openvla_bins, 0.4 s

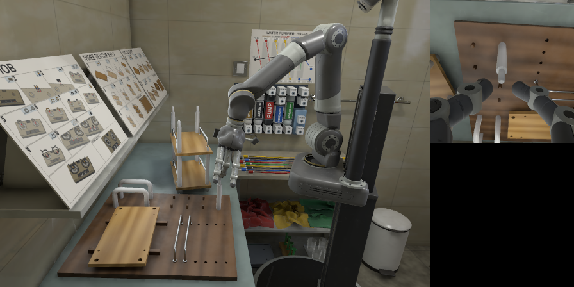R 28 99 1096, -23 92 32, 0 33 -94, 24, tips 0 -24 176, 30 121 160, 0 23 178, -30 125 157. Camera 647, 3 -94 -33

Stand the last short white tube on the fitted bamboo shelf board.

123 146 134 128 128 128 40 128 128 128 128 128 128 128 128 128 128 128 128
